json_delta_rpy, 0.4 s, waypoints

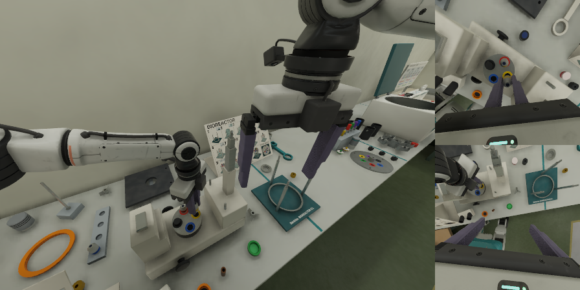R 336 -162 1160, 0 0 -100, 0 -100 0, 128. L 453 19 908, 0 0 -100, 87 -49 0, 24. Base. Head -9 35. Camera 157 -14 1374, 81 -13 -58, -16 -99 0

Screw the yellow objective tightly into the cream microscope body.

{"right": {"position": {"x": -0.1, "y": 0.2, "z": 0.6}}, "left": {"position": {"x": 0.0, "y": 0.0, "z": -4.0}, "rotation": {"roll": -0.1, "pitch": -0.1, "yaw": -0.1}, "grip": 0.13}}
